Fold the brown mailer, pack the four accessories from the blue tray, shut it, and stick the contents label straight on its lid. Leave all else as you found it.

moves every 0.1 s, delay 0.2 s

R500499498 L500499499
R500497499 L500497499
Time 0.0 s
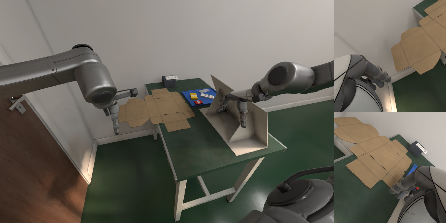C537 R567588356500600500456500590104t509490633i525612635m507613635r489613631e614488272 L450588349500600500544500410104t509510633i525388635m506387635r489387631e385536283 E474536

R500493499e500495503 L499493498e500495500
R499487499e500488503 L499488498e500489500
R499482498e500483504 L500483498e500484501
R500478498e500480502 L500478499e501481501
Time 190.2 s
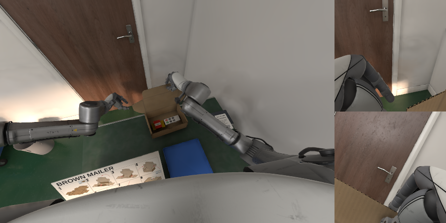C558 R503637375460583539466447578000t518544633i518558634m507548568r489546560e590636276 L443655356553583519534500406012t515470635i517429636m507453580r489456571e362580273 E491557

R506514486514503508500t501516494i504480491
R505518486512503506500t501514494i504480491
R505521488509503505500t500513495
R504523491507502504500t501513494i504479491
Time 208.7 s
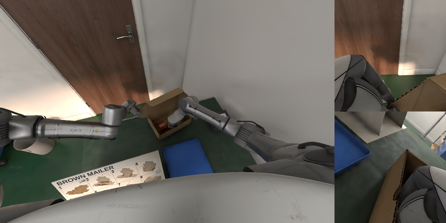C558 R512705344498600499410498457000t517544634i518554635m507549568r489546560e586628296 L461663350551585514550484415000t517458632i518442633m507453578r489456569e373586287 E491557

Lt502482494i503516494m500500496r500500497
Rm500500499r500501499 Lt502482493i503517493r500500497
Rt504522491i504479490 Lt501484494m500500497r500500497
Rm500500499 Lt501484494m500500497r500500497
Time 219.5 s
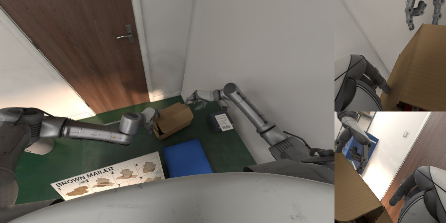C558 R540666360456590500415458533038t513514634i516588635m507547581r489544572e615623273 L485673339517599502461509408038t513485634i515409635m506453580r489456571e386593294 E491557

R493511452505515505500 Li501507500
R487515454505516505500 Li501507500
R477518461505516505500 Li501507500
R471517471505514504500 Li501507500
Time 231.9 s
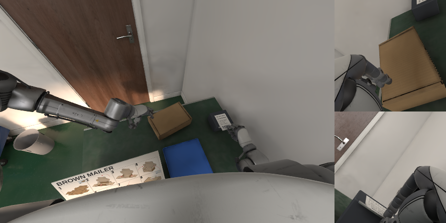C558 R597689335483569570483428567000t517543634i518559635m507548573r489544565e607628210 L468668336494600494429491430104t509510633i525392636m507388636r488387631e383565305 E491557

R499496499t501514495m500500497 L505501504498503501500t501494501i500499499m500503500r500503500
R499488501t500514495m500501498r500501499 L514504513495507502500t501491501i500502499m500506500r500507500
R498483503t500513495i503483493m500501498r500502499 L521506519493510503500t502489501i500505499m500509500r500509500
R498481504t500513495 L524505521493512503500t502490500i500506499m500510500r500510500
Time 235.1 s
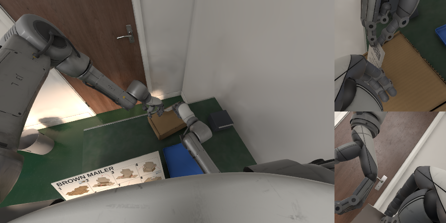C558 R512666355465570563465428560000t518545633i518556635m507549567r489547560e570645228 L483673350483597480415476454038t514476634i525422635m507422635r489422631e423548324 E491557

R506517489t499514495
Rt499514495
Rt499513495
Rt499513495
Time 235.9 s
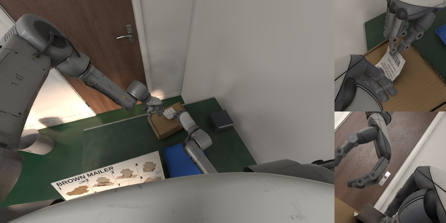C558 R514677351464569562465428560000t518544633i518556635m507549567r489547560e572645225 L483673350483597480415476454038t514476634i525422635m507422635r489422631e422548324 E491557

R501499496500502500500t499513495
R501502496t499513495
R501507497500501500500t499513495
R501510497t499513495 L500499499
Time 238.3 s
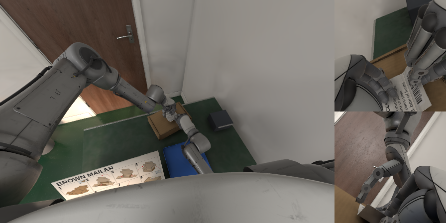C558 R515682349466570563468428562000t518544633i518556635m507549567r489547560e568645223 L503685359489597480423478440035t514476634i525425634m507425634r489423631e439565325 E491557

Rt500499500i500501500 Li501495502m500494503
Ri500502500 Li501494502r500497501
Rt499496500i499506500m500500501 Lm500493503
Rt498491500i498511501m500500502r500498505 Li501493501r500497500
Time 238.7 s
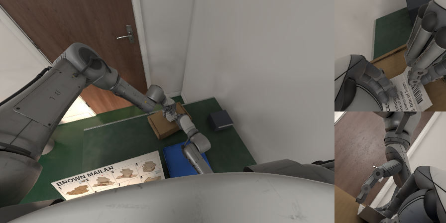C558 R515682349466570563468428562000t517542634i518557635m507549567r489547560e568645223 L503685359489597480423479440035t514476634i525425635m507425634r489423631e438565325 E491557

Rt498485500i499513501m500498507 L498505498m499492503
Rt497484500i499512501m500499505r500499506 Li501493501
Rt498487499m500499507r500499506 Li501492501m499492503
Rt499491499m500500506 Lm499491503
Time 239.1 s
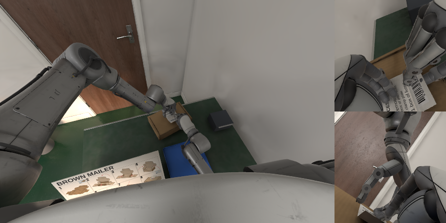C558 R515682349466570563468428562010t515532634i517567635m507548571r489545564e568645223 L503685359489597480423479440035t514476634i525425635m507425635r489421631e438565325 E491557

Rr500499503 Li500492501
Rt499496500r500499502 Li500491501m499490503
Rm499500501 Lr500499500
Rt500498501 Lm500490503
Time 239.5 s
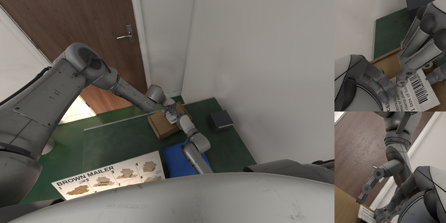C558 R515682349466569564468428561023t514522633i516575636m507547579r489544570e568645223 L504685359489597480423479440036t514476634i525424635m506424635r489421631e439565325 E491557

Rt500500501m500500501 Lm500489503r500500501
Rt500501501 Lr500501500
R501499498t500502501 Li501491501
R504498492t500502501 Lr500501500
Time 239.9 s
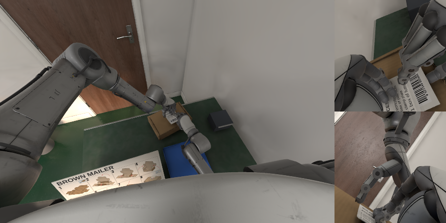C558 R515682349466569564468428562024t514521634i516575636m507547580r489543571e568645223 L503685359489597480423479439036t514476634i524423635m506424635r489420631e438565326 E491557

R507496487t501504500 Lm501488503r500501500
R508495486
R517493493
R532489506t500502500 Lm500488503
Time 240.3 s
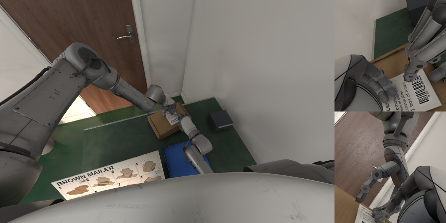C558 R517681346466570563468428562021t514524635i516575636m507547580r489543571e569644220 L503685359489597480423479440037t514476634i525423635m506424635r489422631e438565325 E491557

R542485516500501500500t500498500i500503500 Li501492500
R544484522499502499500t499494500i500507500
R544484523498504499500t499491500i500509500 L503506492i501493501m500488504e500508499
R543484521498506499500t499490500i500510500 L510506479m500487504e491515496
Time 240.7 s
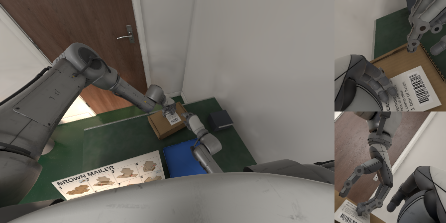C558 R529677347467570564468428562019t514526634i516575636m507547580r489543571e580642220 L503685359489597480423479439037t514476634i525422635m507423635r489422631e438565326 E491557

R543485519497508498500t498489500i500510500 L515506468m501487504e490518495
R543485518497508498500t499491500i500509500 L517507463
R534488513498507499500 L518508465i501498500
R517493506499504499500 L520507471i500501500m502491503
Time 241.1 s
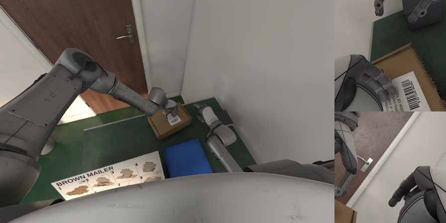C558 R549670356473573563472431567038t512514634i516588636m507547580r489543571e590640224 L507685353489598481424479439041t514476634i525418636m506420635r489422631e433569323 E491557

L518507484i500502500m502492503
L513506503i500502500
L504504518i500502500e519497502
L492503527e506499500
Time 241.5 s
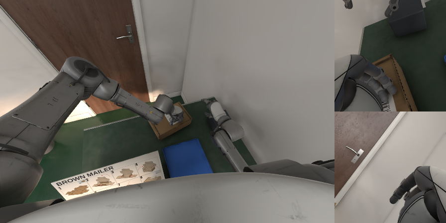C558 R558667360478574563475433570046t512508634i516593636m507547580r489543571e593640227 L515685344489597481424479439040t514476634i525419636m506422635r489422631e434574323 E491557

L483503530i499500500m500487504e500501500
R498500500 L479503531m500487504e500501500
L477503529e500502500
L476503527m499487504e500503500
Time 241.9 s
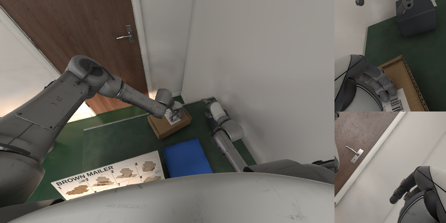C558 R558667360478574563475433570046t512508634i516593636m507547580r489543571e592640227 L513685354489597480423478440037t514476634i525422636m508424635r489422631e437573323 E491557

L474504516e490505498
L469505499m498487504e475506496
L469506484e468507494
L475508475m497494503
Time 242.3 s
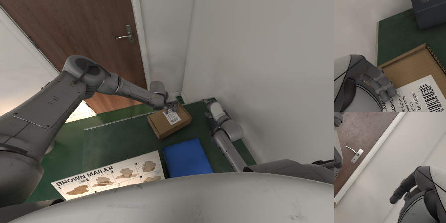C558 R557667360478574563475433570046t512508634i516593636m507547580r489543571e592640227 L505684365489597480423479440039t514476634i525422636m508421635r489422631e434573323 E491557

L488509470m498500503
L502510466m499503502
L512510463m500506502
L516509463m500502502
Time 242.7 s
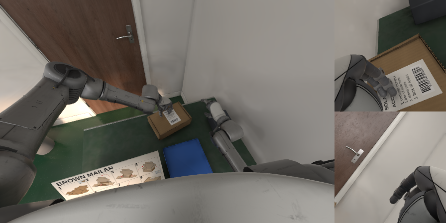C558 R558667360478574563475433570046t512508634i516593636m507547580r489543571e592640226 L498684358490598482423481439043t514476634i525422636m505411637r489422631e420577319 E491557

L517508463m501500502
L516507464
L512506471m501494502e506509498
L506504484m501491503
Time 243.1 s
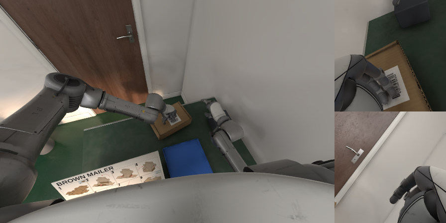C558 R558668360478574563475433570046t512508634i516593636m507547580r489543571e592640226 L504685344489598481424479439037t514476634i525422636m505425636r489422631e418584316 E491557

Li500501500m502490503
hold
Lm502489503
L494495494499500500500t500502500i500497500m502485503r500497500
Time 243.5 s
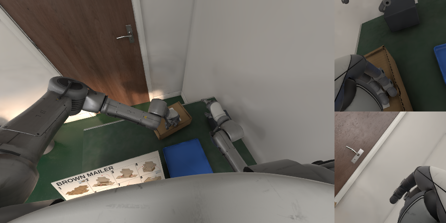C558 R558667360478574563475433570046t512508634i516593636m507547580r489543571e592640226 L507685338488597480424479439035t514476634i525422635m505427635r489422631e419586316 E491557

L483479490500499499500t499506500i500493500m502480502r500493500
L471470488502497498500t499509500i500491500m501480500r500491500
L461472486505494497500t498510500i500490500m499493498r500490500
L455478484507493497500t498510500i500490500r500490500e446500473
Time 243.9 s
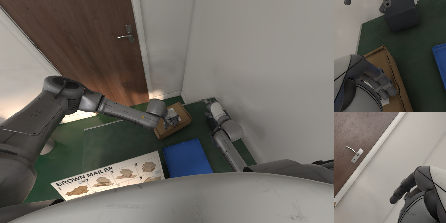C558 R558667360478574563475433570046t512508634i516593636m507547580r489543571e592640226 L504682336489597480424479438046t514478634i525419636m508412638r489419631e414584315 E491557

L453482485507492497500m499502499e446501468
L453484486507492496500e448503462
L453484486508491496500e449502457
L453484485508491496500e453500454
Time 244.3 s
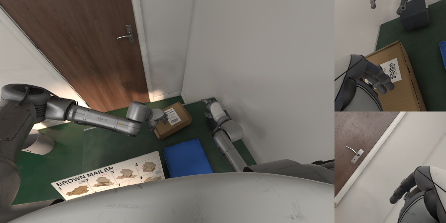C558 R558667360478574563475433570046t512508634i516593636m507547580r489543571e593640226 L487671331495599489430489429068t512491634i525407636m507405636r489406631e391584304 E491557

L453484485508492496500e456498451
L464488488506494497500e468497461
L482495494503497499500
hold
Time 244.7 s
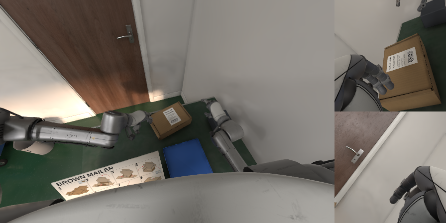C558 R558667360478574563475433570046t512508634i516593636m507547580r489543571e593640226 L467664326502600501440503420069t512491634i525406636m507406635r489406631e370584284 E491557

L501500500
hold
hold
hold
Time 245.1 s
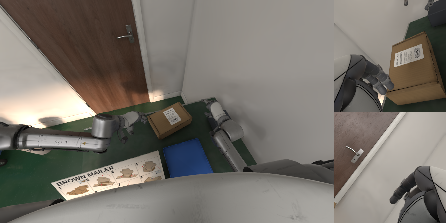C558 R558667360478574563475433570046t512508634i516593636m507547580r489543571e593640226 L462663325503600504442505419069t512492634i525406636m507406635r489406631e366584279 E491557

hold
hold
hold
hold
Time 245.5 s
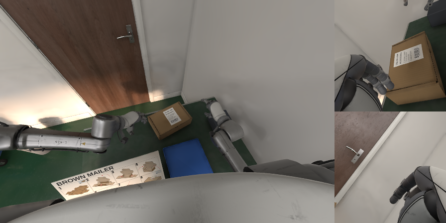C558 R558667360478574563475433570046t512508634i516593636m507547580r489543571e593640226 L463663325503600504442505419069t512492634i525406636m507406635r489406631e366584279 E491557

hold
hold
hold
hold
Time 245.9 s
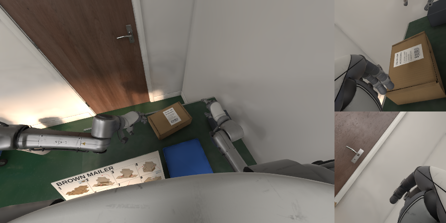C558 R558667360478574563475433570046t512508634i516593636m507547580r489543571e593640226 L462663325503600504442505419069t512492634i525406636m507406635r489406631e366583279 E491557

hold
hold
hold
hold
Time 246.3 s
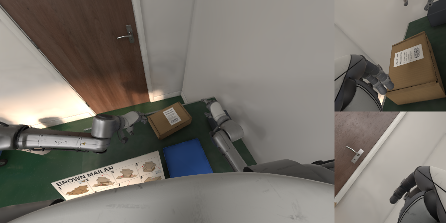C558 R558667360478574563475433570046t512508634i516593636m507547580r489543571e593640226 L463663325503600504442505419069t512492634i525406636m507406635r489406631e366583279 E491557

done
